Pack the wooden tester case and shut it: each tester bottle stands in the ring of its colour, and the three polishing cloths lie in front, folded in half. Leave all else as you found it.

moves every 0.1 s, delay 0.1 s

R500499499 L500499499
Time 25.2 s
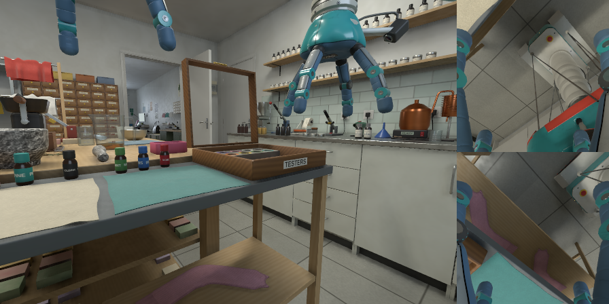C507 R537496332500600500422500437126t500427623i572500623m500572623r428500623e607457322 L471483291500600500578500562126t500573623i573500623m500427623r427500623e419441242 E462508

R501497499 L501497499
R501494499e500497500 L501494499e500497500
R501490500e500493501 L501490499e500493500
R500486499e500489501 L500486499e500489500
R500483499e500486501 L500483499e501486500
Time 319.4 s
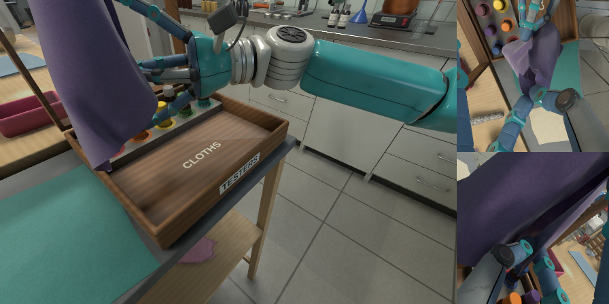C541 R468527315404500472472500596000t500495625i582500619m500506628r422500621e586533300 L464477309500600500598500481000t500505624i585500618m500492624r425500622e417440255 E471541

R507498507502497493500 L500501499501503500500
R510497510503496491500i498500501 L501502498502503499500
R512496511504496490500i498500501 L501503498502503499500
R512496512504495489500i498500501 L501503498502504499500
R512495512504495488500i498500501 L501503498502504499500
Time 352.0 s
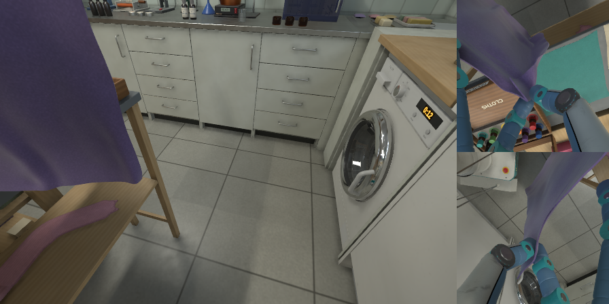C541 R469493296500600500513500599000t500497624i575500622m500504627r425500622e534452326 L420493288500600500508500400000t500505624i585500618m500492624r425500622e379449229 E471541

R498499500500499500500 L498500499 B499492503
R499498497 B499491515
B500492524
B500492531
B499493538
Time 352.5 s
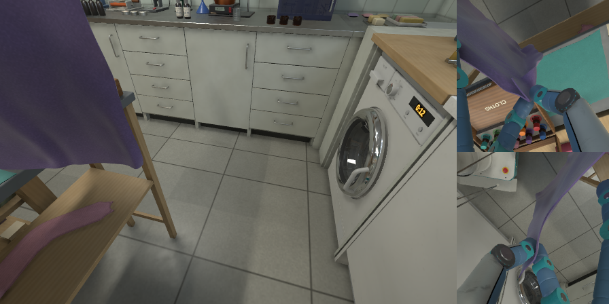C541 R469493296500600500512500599000t500497624i575500622m500504627r425500622e534452325 L420493287500600500508500400000t500505624i585500618m500492624r425500622e379449228 E471541

L498499499 B499494541
R499499499 B500496542
B501498547
R500499500 B501499553
B500501559
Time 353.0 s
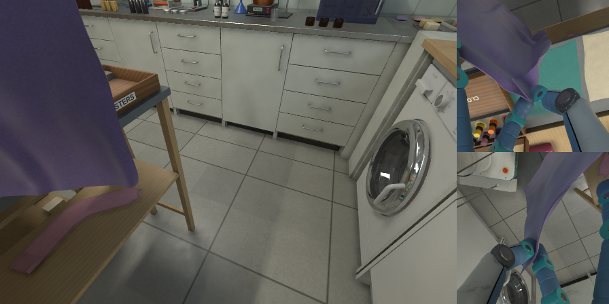C541 R468493296500600500512500599000t500497624i575500622m500504627r425500622e534452325 L420493287500600500508500400000t500505624i585500618m500492624r425500622e379449228 E471541

B501503562
B501505564
L500499500 B501507568
B502509572
R499499499 B502512574
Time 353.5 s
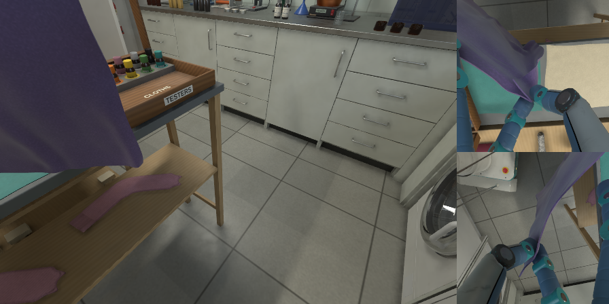C541 R468493296500600500512500599000t500497624i575500622m500504627r425500622e534452325 L420493287500600500508500400000t500505624i585500618m500492624r425500622e379449227 E471541

L499499500 B501514574
R500499500 B500517575
B500520574
B499523572
R500499500 B498526573
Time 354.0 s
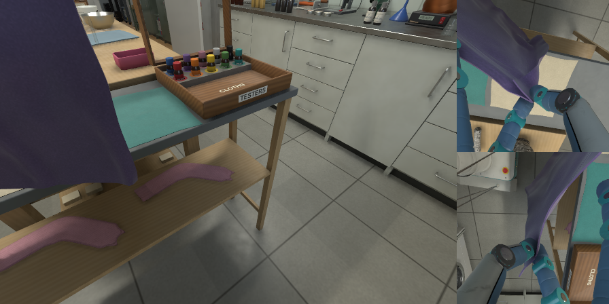C541 R468493296500600500512500599000t500497624i575500622m500504627r425500622e530452326 L419493287500600500508500400000t500505624i585500618m500492624r425500622e379449224 E471541

B497529574
B497533575
B497536578
L499499500 B498539581
B500542582
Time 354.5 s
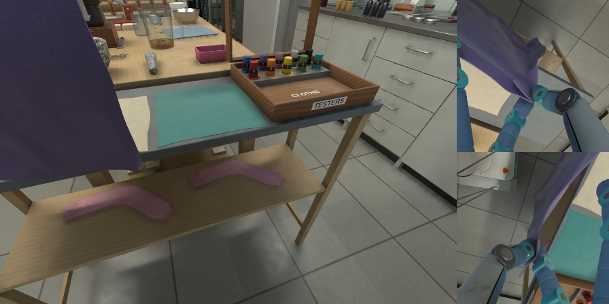C541 R468493296500600500512500599000t500497624i575500622m500505627r425500622e534452325 L419493287500600500508500400000t500505624i585500618m500492624r425500622e379449227 E471541

R499499499 B503544582
B505547577
B507550563
R501499501 B507553554
B507555549
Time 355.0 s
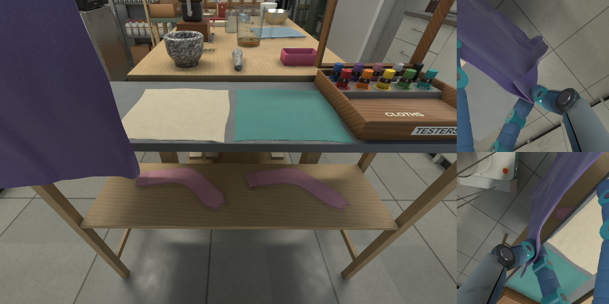C541 R468493296500600500512500599000t500497624i575500622m500505627r425500622e534452325 L419493287500600500508500400000t500505624i585500618m500492624r425500622e379449227 E471541

B507558545
B506560542
B505562539
B504564534
B504566528
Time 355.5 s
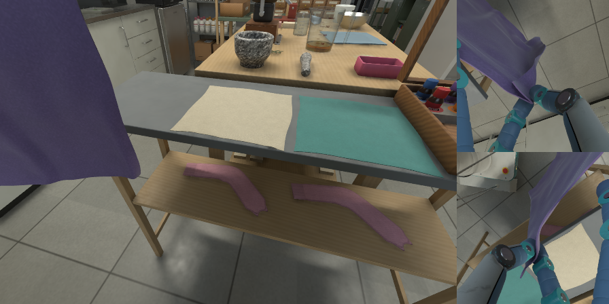C541 R468493296500600500512500599000t500498624i575500622m500505627r425500622e533452325 L419493287500600500508500400000t500505624i585500618m500492624r425500622e379449227 E471541

L500499500 B504568524
B503570519
R501499500 B503571514
B502573508
B501574503
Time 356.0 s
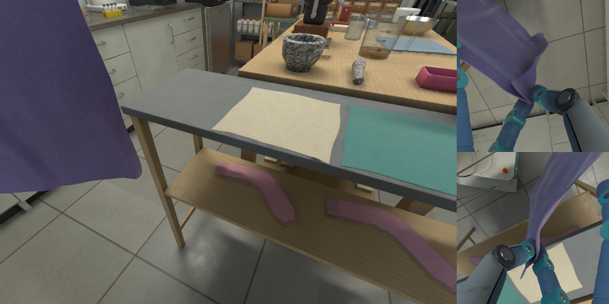C541 R468493296500600500512500599000t500498624i575500622m500505627r425500622e534452324 L419493287500600500508500400000t500505624i585500618m500492624r425500622e379449227 E471541

B500575501
B500575503
B499575502
hold
L502499501
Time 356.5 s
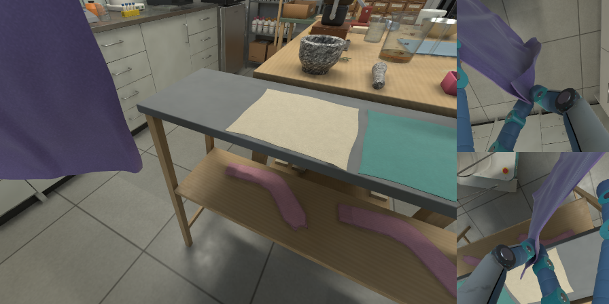C541 R468493295500600500512500599000t500498624i575500622m500505627r425500622e534452325 L419493287500600500508500400000t500505624i585500618m500492624r425500622e379449227 E471541

L503498501500500500500
hold
L498499496
hold
hold
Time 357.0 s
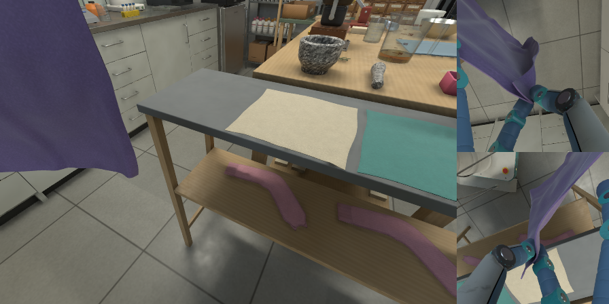C541 R468493295500600500512500599000t500498624i575500622m500505627r425500622e533452325 L419493287500600500508500400000t500505624i585500618m500492624r425500622e379450228 E471541

L503498502
hold
L500497497
R498498498 L498499497 B502500501
L499500500
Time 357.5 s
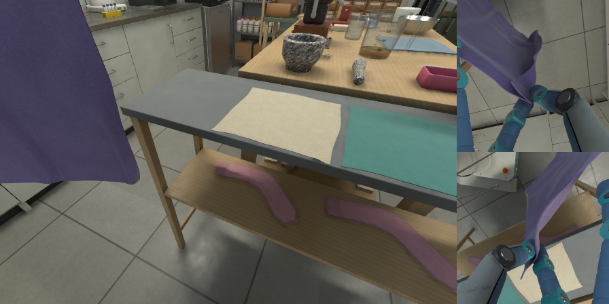C541 R468493296500600500512500599000t500498624i575500622m500505627r425500622e533452325 L420493287500600500507500400000t500505624i585500618m500492624r425500622e379449227 E471541

R505500505500501500500 L506500506500501500500
R501500502500500500500 L501499501500500500500t500485491m500522486
R496497492 L496497491t500487492m500520488
R499497494500500500500 L499497494
L502499502
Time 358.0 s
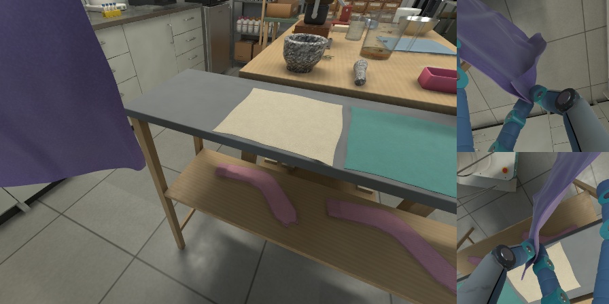C541 R468493296500600500512500599000t500498624i575500622m500505627r425500622e534452325 L419493287500600500508500400000t500505624i585500618m500492624r425500622e379450227 E471541

hold
hold
hold
hold
hold
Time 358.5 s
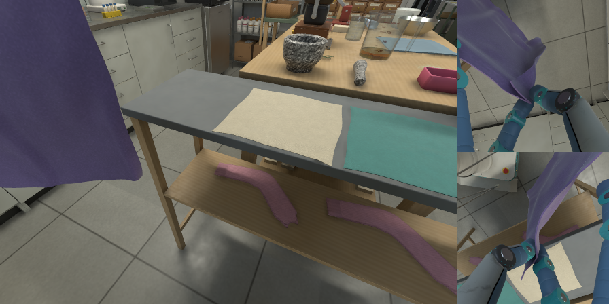C541 R468493296500600500512500599000t500498624i575500622m500505627r425500622e534452325 L419493287500600500508500400000t500505624i585500618m500492624r425500622e379450227 E471541

hold
hold
hold
hold
hold
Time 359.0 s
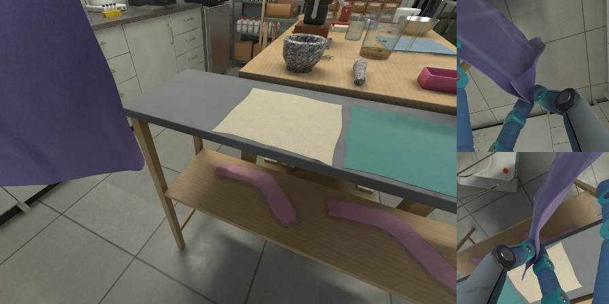C541 R468493296500600500512500599000t500498624i575500622m500505627r425500622e533452325 L419493287500600500508500400000t500505624i585500618m500492624r425500622e379450227 E471541

hold
hold
hold
hold
hold
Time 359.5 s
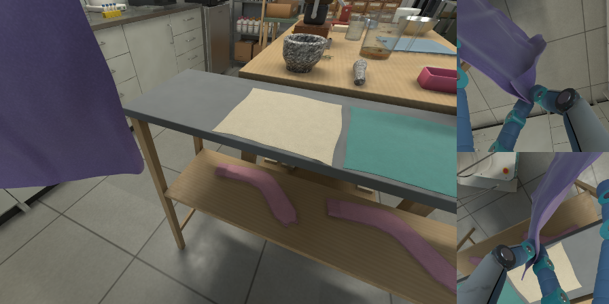C541 R468493296500600500512500599000t500498624i575500622m500505627r425500622e533452324 L419493287500600500508500400000t500505624i585500618m500492624r425500622e379450227 E471541

hold
hold
hold
hold
hold
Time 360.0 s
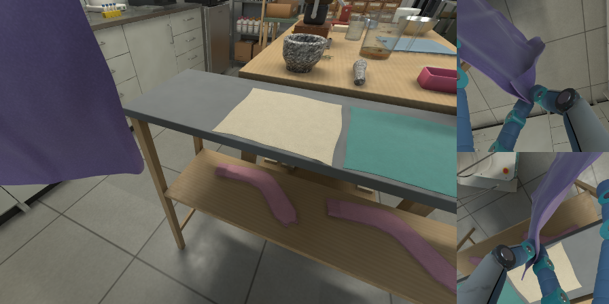C541 R468493296500600500512500599000t500498624i575500622m500505627r425500622e533452324 L419493287500600500508500400000t500505624i585500618m500492624r425500622e379450227 E471541

hold
hold
R501499500 L502499499
B503501501
B513502504
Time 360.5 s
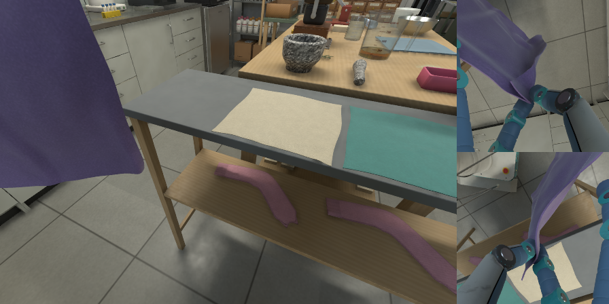C541 R468493296500600500512500599000t500498624i575500622m500505627r425500622e534452325 L420493287500600500508500400000t500505624i585500618m500492624r425500622e379450227 E471541

L499499501 B525502508
B536502504
B546501501
B554501503
B559501505
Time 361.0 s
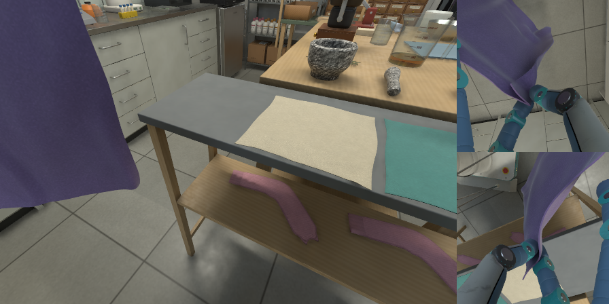C541 R468493296500600500512500599000t500498624i575500622m500505627r425500622e534452325 L420493287500600500508500400000t500505624i585500618m500492624r425500622e379450227 E471541

R500498498 B563501506
B563501506
B562501505
B557502503
B551502501
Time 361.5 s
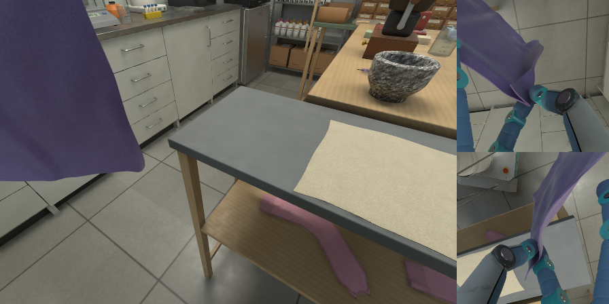C541 R468493296500600499512501599000t500498624i575500622m500505627r425500622e534452324 L420493287500600500508500400000t500505624i585500618m500492624r425500622e379449227 E471541

B542502495
B531502490
B519502488
Rt500526479
B500502482
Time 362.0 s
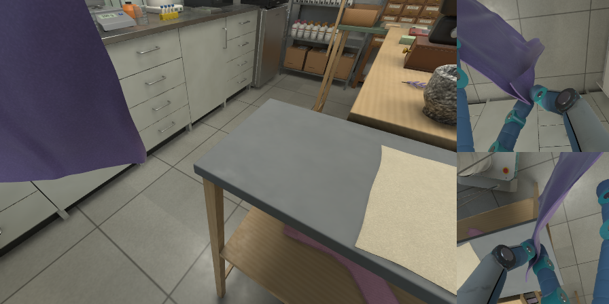C541 R468493296500600499512501599000t500498624i575500622m500505627r425500622e534452324 L420493287500600500508500400000t500505624i585500618m500492624r425500622e379449226 E471541

B499501480
B499500473
L500500501 B498500461
R501499501 B499499451
L502498500500501500500 B500497444
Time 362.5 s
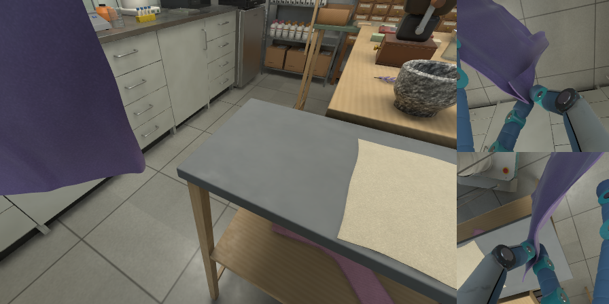C541 R468493296500600500512500599000t500498624i575500622m500505627r425500622e534452325 L420493287500600500508500400000t500505624i585500618m500492624r425500622e379450227 E471541

R501499500 B500495436
B500493429
R501499500 L501499500 B501491425
B501488424
B501485426
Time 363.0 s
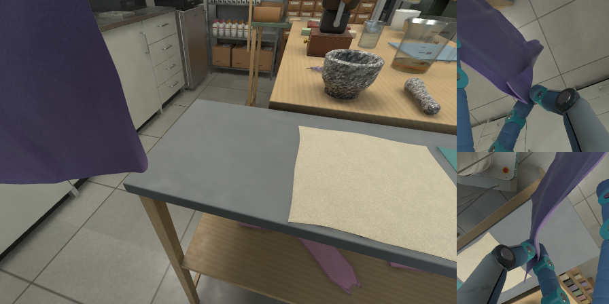C541 R469493296500600500512500599000t500498624i575500622m500505627r425500622e534452325 L420493287500600500507500400000t500505624i585500618m500492624r425500622e379450228 E471541

B501483428
B500480434
B500477440
B500475442
B499473451
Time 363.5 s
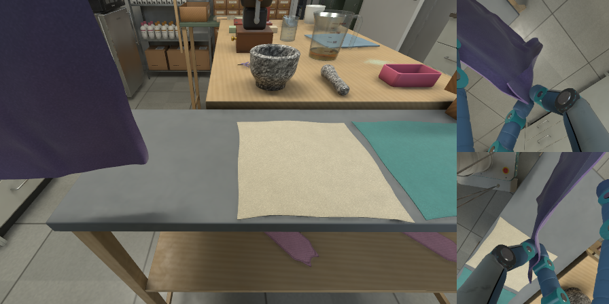C541 R468493296500600500512500599000t500498624i575500622m500505627r425500622e534452325 L420493287500600500507500400000t500505624i585500618m500492624r425500622e379450228 E471541

B499470462
B499469467
B498467482
B497465494
hold
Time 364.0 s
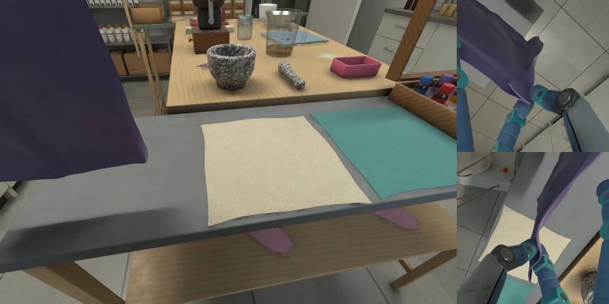C541 R469493296500600499512501599000t500498624i575500622m500505627r425500622e534452324 L420493287500600500507500400000t500505624i585500618m500492624r425500622e379450227 E471541

L501498497
hold
R500499500
hold
hold
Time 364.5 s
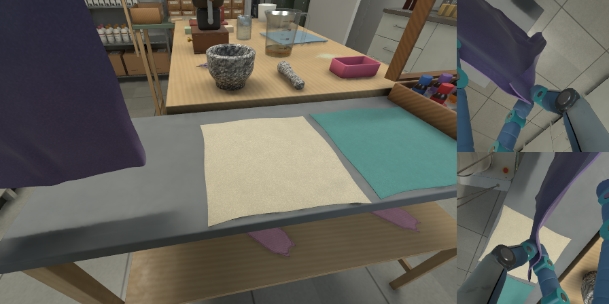C541 R468493296500600499512501599000t500498624i575500622m500505627r425500622e534452325 L420493287500600500507500400000t500505624i585500618m500492624r425500622e379450227 E471541

L501498498
hold
hold
B500500500
hold
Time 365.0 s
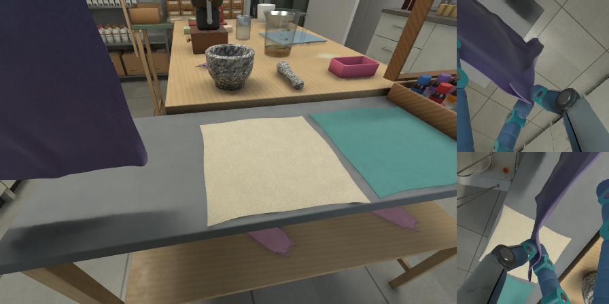C541 R468493296500600500512500599000t500498624i575500622m500505627r425500622e534452325 L420493287500600500507500400000t500505624i585500618m500492624r425500622e379450227 E471541

hold
R502499499 L502498500
L503497498
R501498498 L501498498 E509500
L498499499 E532500
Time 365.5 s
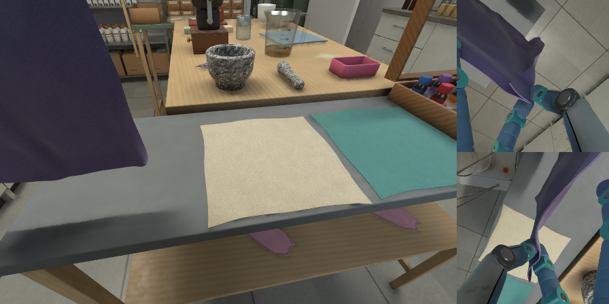C541 R469493296500600500512500599000t500498624i575500622m500505627r425500622e534452325 L420493287500600500507500400000t500505624i585500618m500492624r425500622e379450228 E471541

R499499500 E565500
E595500
E613500
E614500
L500499499 E597500
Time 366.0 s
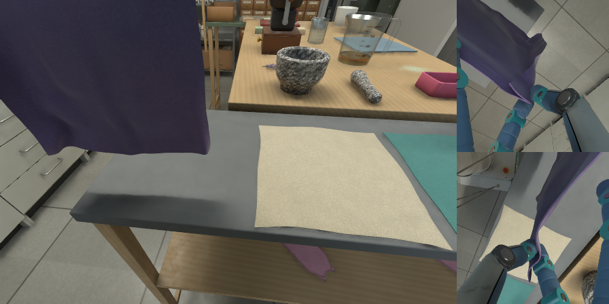C541 R493493302500600500545500589000t500498624i575500622m500505627r425500622e565452307 L445493311500600500472500404000t500505624i585500618m500492624r425500622e386450269 E491541

E564500
hold
hold
hold
hold
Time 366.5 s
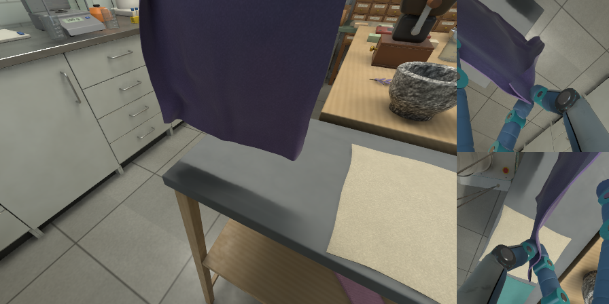C541 R519493300500600500573500568000t500498624i575500622m500505627r425500622e588452280 L476493325500600500441500419000t500505624i585500618m500492624r425500622e407450305 E511541

hold
hold
hold
hold
hold
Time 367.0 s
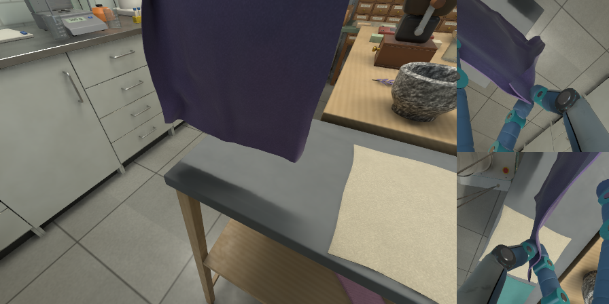C541 R519493300500600500573500568000t500498624i575500622m500505627r425500622e588452280 L477493325500600500441500419000t500505624i585500618m500492624r425500622e407450305 E511541

hold
R501500495 L501500495
R502502491500499500500 L501503490500499500500
R503505485500498500500 L502505484500498500500
R504508480500497500500 L503507480500498500500
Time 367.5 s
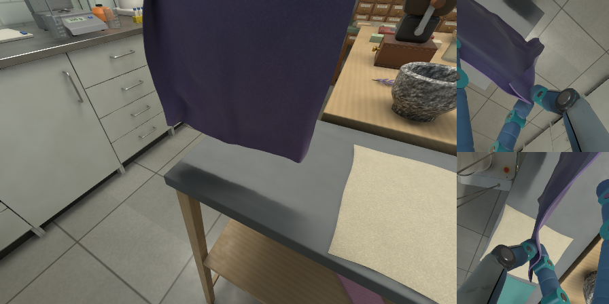C541 R520494298500600500573500569000t500498624i575500622m500505627r425500622e589452280 L477494322500600500442500419000t500505624i585500618m500492624r425500622e407450305 E511541

R505509477500496500500 L504509476500498500500
R506510476500496500500 L504510474500497500500
R506511475500497500500 L504511474500497500500
R505512476500497500500 L504512475500497500500
R504515480500496500500 L503516479500497500500
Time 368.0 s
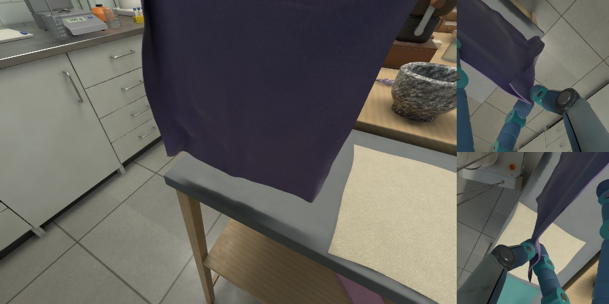C541 R523500286500600500568500573000t500498624i575500622m500505627r425500622e594455278 L480500309500600500446500416000t500505624i585500618m500492624r425500622e407451306 E511541

R504520485499496500500 L502520485500497500500
R504523495500496500500 L503522495500497500500
R504523504500497500500 L505523504500497500500
R506521511500497500500 L506522511500497500500e505510503
R508520515500496500500 L508519515
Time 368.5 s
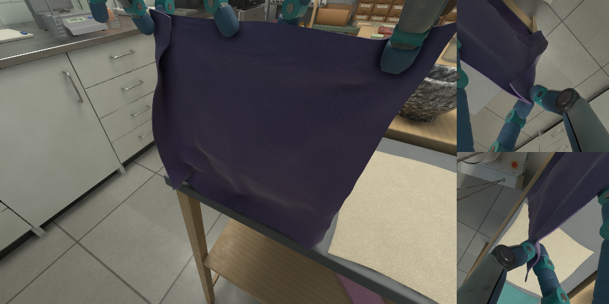C541 R526513284500600500562500578000t500498624i575500622m500505627r425500622e598464278 L482513307500600500451500413000t500505624i585500618m500492624r425500622e409458308 E511541

R509518517500496500500 L509517517500498500500
R510517517500496500500 L510517517500497500500
R510517517501496500500 L509517518500497500500
R509516517501496500500 L509517518500497500500
R509517517500497500500 L510517517501497499500
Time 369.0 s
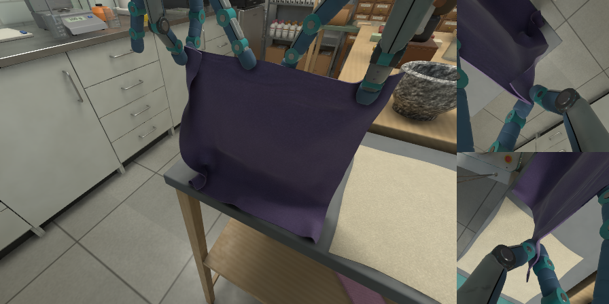C541 R530522293500600500557500582000t500498624i575500622m500505627r425500622e601469277 L487522316500600499455499411000t500505624i585500618m500492624r425500622e414462309 E511541

R509517517500497500500 L510517517501497499500
R510517517501496500500 L509517517501497500500
R510517517501496500500 L509516517500497500500
R509517517501496500500 L509516517500497500500
R509517517500496500500 L509517517500497500500
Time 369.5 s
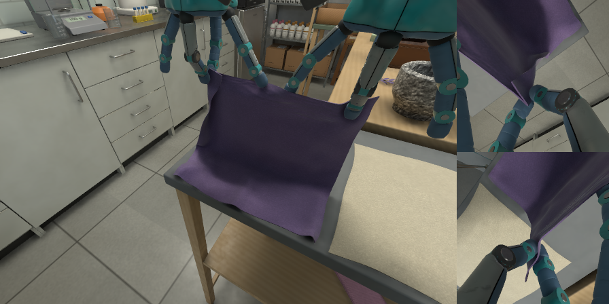C541 R536533304500600500551500586000t500498624i575500622m500505627r425500622e603476275 L493533327500600500461500408000t500505624i585500618m500492624r425500622e422470311 E511541

R509517517500496500500 L510517517501497500500
R509517517501497500500e498506500 L510517517501497500500
R509516517501497500500 L509517517500497500500
R510517517501496500500 L509517517500497500500
R510518517501496500500 L510517517501497500500
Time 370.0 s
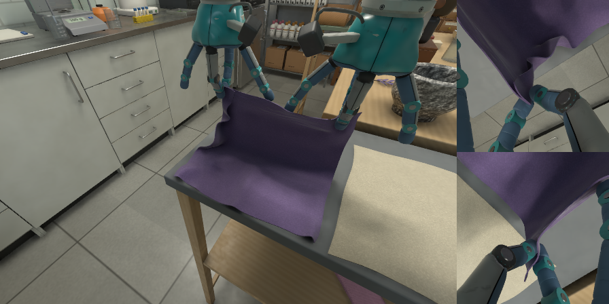C541 R541543313500600500546500589000t500498624i575500622m500505627r425500622e603480275 L497543336500600499465499406000t500505624i585500618m500492624r425500622e429475311 E511541

R510517517500496500500 L510517517501497500500
R509517517500496500500 L509517517
R509517517501497500500 L509517518500498500500
R509516518501497500500 L510516518500497500500
R510516517 L510516517
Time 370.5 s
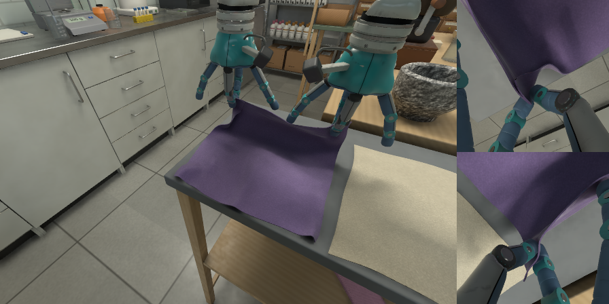C541 R547554323500600500539500592000t500498624i575500622m500505627r425500622e600486275 L503554347500600499471499404000t500505624i585500618m500492624r425500622e444484309 E511541

R509516516 L509516516
R508514514 L508514514
R506510511 L506510511
R504506507 L504506507
R502502503 L502502503
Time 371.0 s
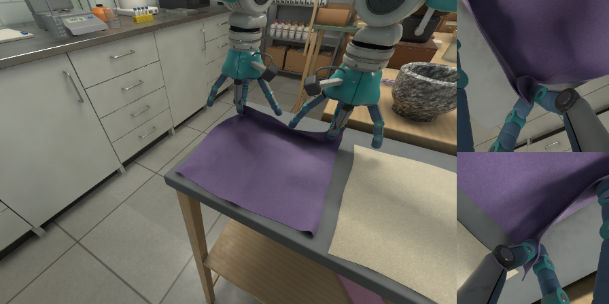C541 R550561330499600500538501592000t500498624i575500622m500505627r425500622e596490276 L507561354500600499471499404000t500505624i585500618m500492624r425500622e456488305 E511541

hold
hold
hold
hold
Rt500525480i501500499m500457463
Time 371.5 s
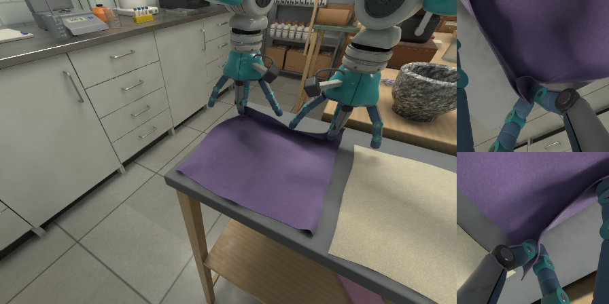C541 R551562331499600500538500592000t500498624i575500622m500505627r425500622e596490276 L507562354500600500471500404000t500505624i585500618m500492624r425500622e459489303 E511541

Rt500516487i506500497m500468476r495500498 Lt500493495i503500498m500512492r494500497
Rt500496498i515500491m500491490r488500494 Lt500506498i507500495m500498497r486500492
Rt500487499i516500491m500514497r483500489 Lt500514499m500489499r485500491
Rt500483501m500518498r486500490 Lt500516500i509500492m500486500r489500493
Rt500481500i510500493m500519496r490500493 Lm500488502r490500492
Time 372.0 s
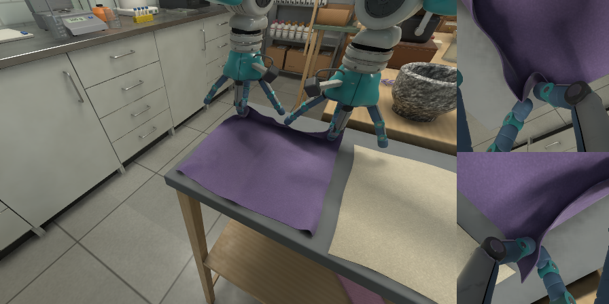C541 R551562331500600500538500592011t500488622i591500613m500512624r410500613e596490276 L507562354500600500471500404018t500516622i591500613m500485622r411500614e459489303 E511541

Rt500490501m500510499r494500495 Lt500505501m500494501r493500494
Rt500497500m500503499 Lt500501501i506500495
Ri503500497m500499501
Rr499500499 Lt500499500i503500497
Rt500501500 Li502500498
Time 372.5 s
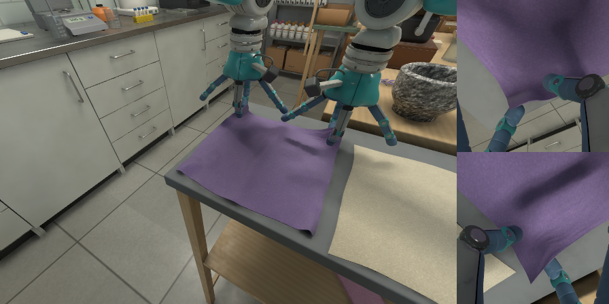C541 R551562331499600500538500592030t500479623i594500610m500522623r404500609e596490276 L507562354500600500471500404029t500521623i595500609m500479623r404500609e459489303 E511541

Ri503500497
Li503500497
L500498499
R500493499 L500493499
R500486499 L500486499
